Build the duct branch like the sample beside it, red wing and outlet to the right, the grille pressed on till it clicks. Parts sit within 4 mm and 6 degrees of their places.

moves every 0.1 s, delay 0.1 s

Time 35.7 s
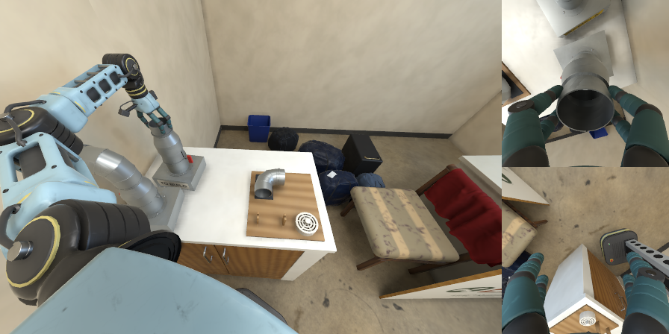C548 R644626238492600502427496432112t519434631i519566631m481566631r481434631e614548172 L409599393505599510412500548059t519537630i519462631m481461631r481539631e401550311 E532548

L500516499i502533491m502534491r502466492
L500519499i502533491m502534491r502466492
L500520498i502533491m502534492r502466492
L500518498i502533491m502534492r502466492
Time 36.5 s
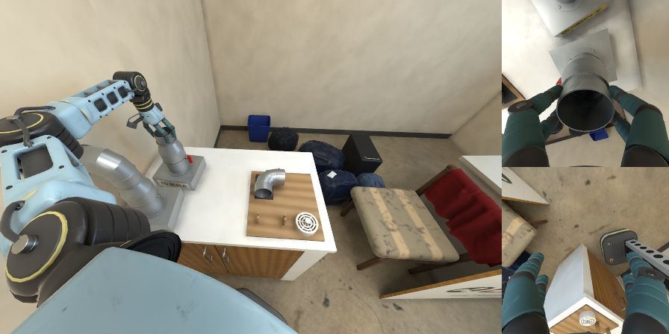C548 R644626238492600502427496432112t519434631i519566631m481566631r481434631e614548172 L409610393505599510412500548059t519537630i519462631m481461631r481539631e401551311 E532548

Li502533491m502534492r502466492
Li502533491m502534492r502466492
Li502533491m502534492r502466492
Li502533491m502534492r502466492
Li502533491m502534492r502466492
L501498498i502533491m502534492r502466492
Li502533491m502534492r502466492
Li502533491m502534492r502466492
Li502533491m502534492r502466492
Li502533491m502534492r502466492
L500498498i502533491m502534492r502466492
Lt499484498i502525495m502526495r502474495
Lt500495499i501509499m501509499r501491499
Lt500501500i500499500m500499500r500501500
Lt500503500i500497500m500497500r500503500
Lt500504500i500495500m500495500r500504500
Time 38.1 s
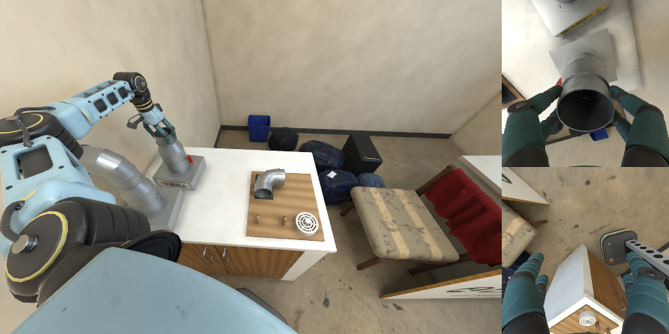C548 R644626238492600502427496432112t519434631i519566631m481566631r481434631e614548172 L409610393505599510412500548063t519539630i519461631m481459631r481541631e401552311 E532548

Lt500509500i500491500m500492500r500508500
Li500493500m500494500r500508500
Lt499504501i500496500m500497500r500503500
hold
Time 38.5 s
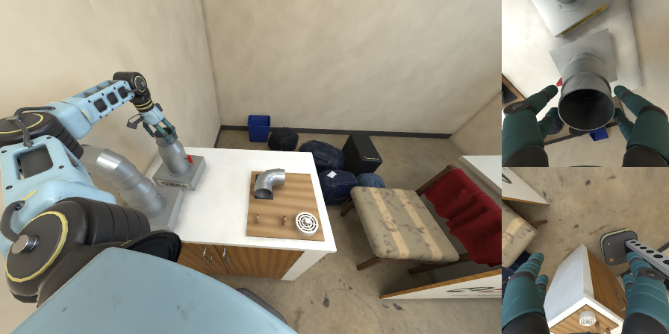C548 R644626238492600502427496432112t519434631i519566631m481566631r481434631e614548172 L409610393505599510412500548078t519548631i519453631m481453631r481549631e401552311 E532548

Lr500498500
Lt500499500
hold
L500497498
L500492498
L500484499
L500477499
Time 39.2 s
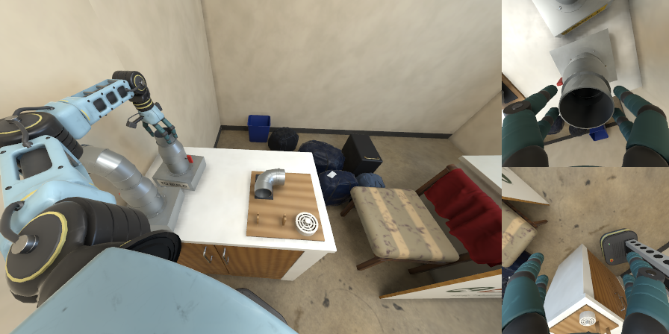C548 R644626238492600502427496432112t519434631i519566631m481566631r481434631e614548172 L409609393505599510412500548078t518547631i519453631m481453631r481547631e401551311 E532548

L500473499
L500474499
L500478499
L500486499
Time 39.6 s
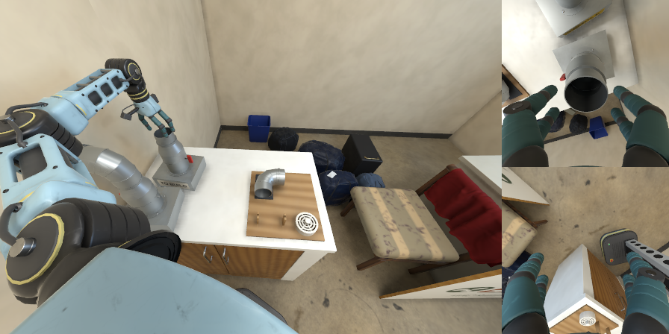C548 R644626238492600502427496432112t519434631i519566631m481566631r481434631e614548172 L409600393505599510412500548078t518547631i519453631m481453631r481547631e401551311 E532548

L500493498
hold
hold
hold
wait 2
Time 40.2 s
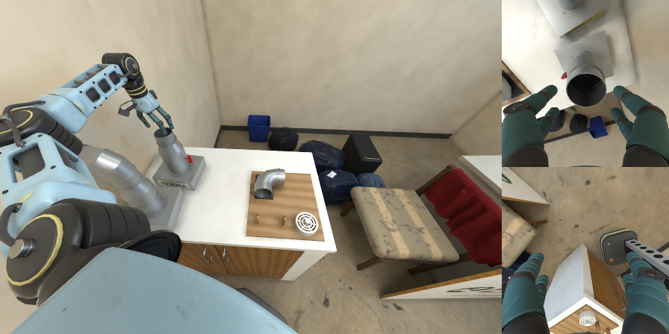C548 R644626238492600502427496432112t519434631i519566631m481566631r481434631e614548172 L409598393505599510412500548078t518547631i519453631m481453631r481547631e401550311 E532548

L499500499
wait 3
R494500504500494500500 L510495496501501500500t500506500i500494500m500494500r500506500
R487500512501488501500 L523491493502502499500t500518500i500482500m500482500r500518500
R474500525501482501500 L541491488503502499500t500518500i500482500m500482500r500518500
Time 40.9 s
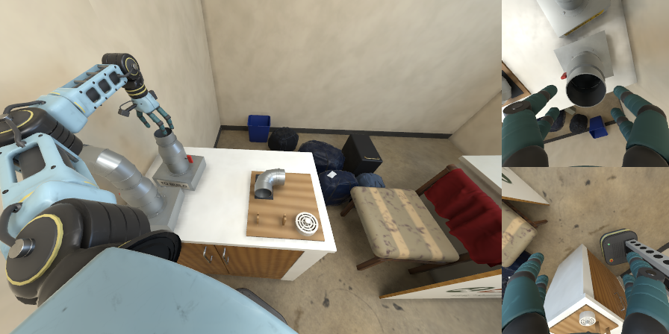C548 R643626238492600502428496431112t519434631i519566631m481566631r481434631e614548172 L410598393505599510412500548080t518548631i519452631m481452631r481548631e401550311 E532548

R462501537501479501500 L555495484503502498500
R453501547502480501500 L566500482502503498500
R449502552502481501500 L571506481502503498500
R447503554501483501500 L573510481
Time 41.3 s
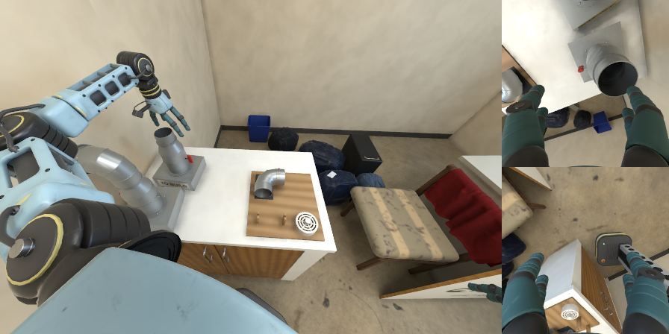C548 R632627249491600501446496416112t519434631i519566631m481566631r481434631e615564176 L426596389506599513414499551112t518566631i519434631m481434631r481566631e399551309 E532548

R446503555501484501500 L573513480501502498500
R446504554501486500500 L573516480501502497500
R446505554502486500500 L572518480501502497500e518491517
R446507553502487501500 L572520480501502498500e522490521
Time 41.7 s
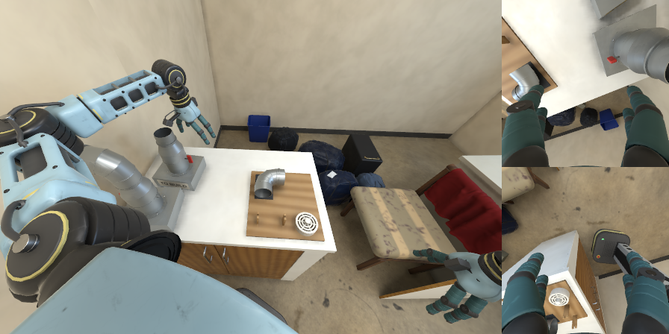C548 R614628268490599500463496407112t519434631i519566631m481566631r481434631e614582192 L452600382508599515415499553112t518566631i519434631m481434631r481566631e402550312 E532548

R446508553502487501500 L571522480501502498500e526488523
R446510553501487501500e486512559 L570526480502502498500e532491526
R447511553501486501500e484506559 L569529480502502498500e537493526
R448514552502486501500 L567533481502502498500e542496527
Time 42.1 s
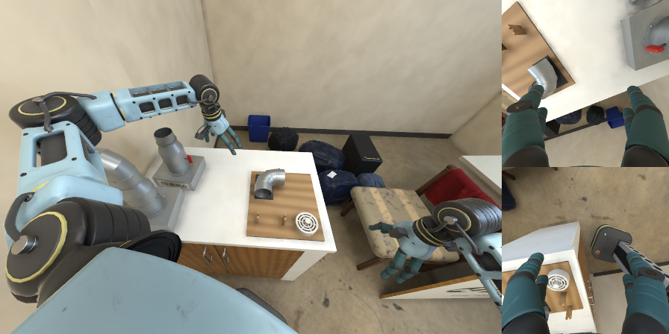C548 R595631287489599499479497402112t519434631i519566631m481566631r481434631e609591213 L476608376510598517416499554112t518566631i519434631m481434631r481566631e411547320 E532548

R448517552502485501500 L566537481501502498500e546500526
R449521551502484501500 L562542482501503498500e549504524
R450526549502483501500 L557548483502503498500
R456532544502482502500 L547554486502503497500
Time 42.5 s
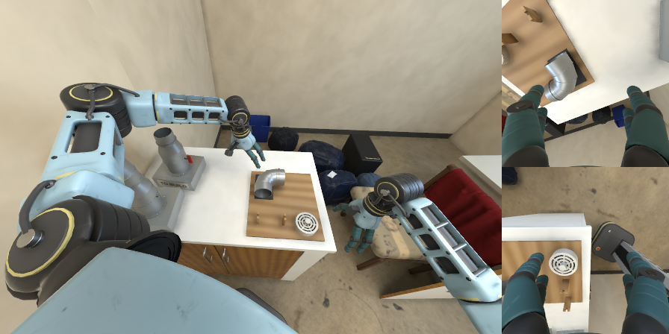C548 R577636306489599497497497400112t519434631i519566631m481566631r481434631e600592233 L499620370511598518417499556112t518566631i519434631m481434631r481566631e426546329 E532548

R462538537503482502500 L537556488502502497500
R473538525503483501500 L525549491502502498500
R483533515503486501500 L516538494
R493521506 L508523496502501499500
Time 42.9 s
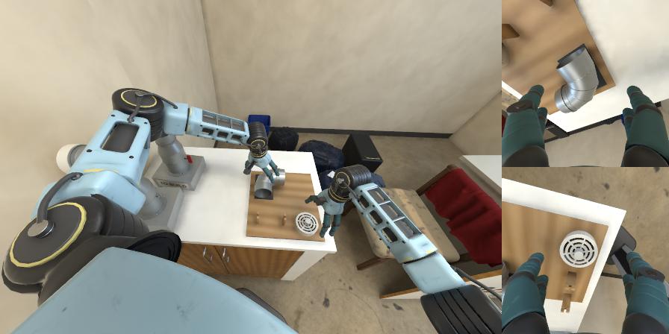C548 R562648320488599496519498402112t519434631i519566631m481566631r481434631e587592247 L513638366513597519419499558112t518566631i519434631m481434631r481566631e440552333 E532548

hold
hold
hold
R500500498500500500500
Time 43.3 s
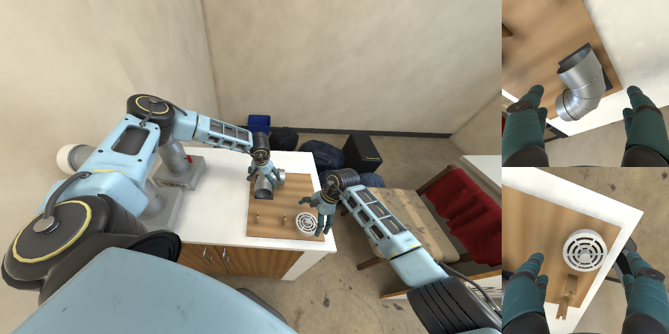C548 R561653322488599497526500403112t519434631i519566631m481566631r481434631e584592249 L515644365514597521419499559112t518566631i519434631m481434631r481566631e443555333 E532548

hold
hold
hold
hold
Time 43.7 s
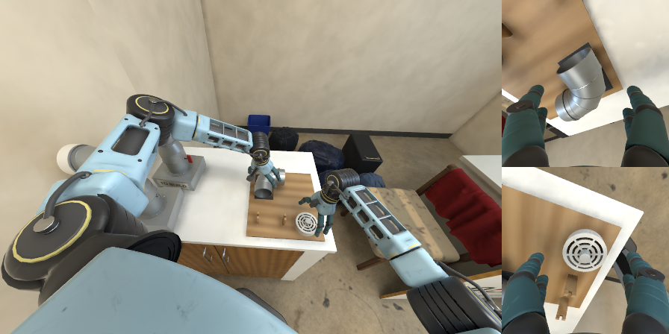C548 R561653322488599497526500403112t519434631i519566631m481566631r481434631e584592249 L515644365514597521419499559112t518566631i519434631m481434631r481566631e443555333 E532548

R501499497
hold
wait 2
R499511498500499500500t500505500i500495500m500495500r500505500 L502508500
R498522499 L504518501499500499500
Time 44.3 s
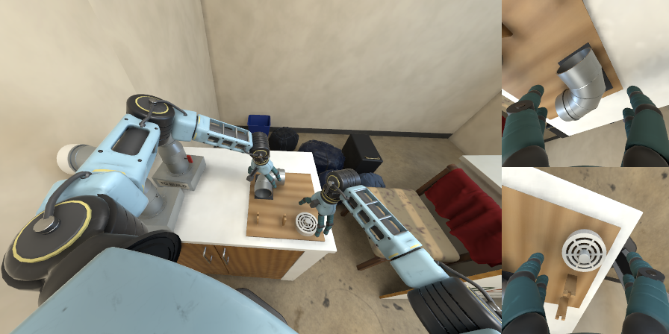C548 R561653322488599497526500403112t519434631i519566631m481566631r481434631e585592249 L515644366514597521419499559112t518566631i519434631m481434631r481566631e442555334 E532548

R497532499t500505500 L506527503
R497534499t500504500i500496500m500496500r500504500 L506530504e520515501
R497531498t500505500i500496500m500496500r500504500 L505531505
R497525497t500502500i500498500m500498500r500502500 L505529504
